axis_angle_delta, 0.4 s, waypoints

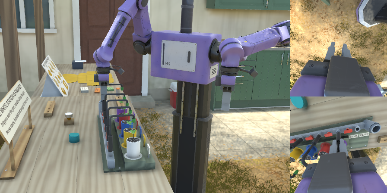R 419 -258 170, 0 0 -100, -74 -67 0, 11. L 474 377 259, 0 0 -100, -96 -27 0, 26. Base. Camera 1622 721 626, -82 -50 -28, -53 85 2

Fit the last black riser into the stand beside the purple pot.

right position: 0.0 0.0 -1.3; rotation: -0.25 -0.41 0.88 0.1; gripper: 0.0
left position: 0.0 0.0 0.0
base: 0.0 0.0 0.0
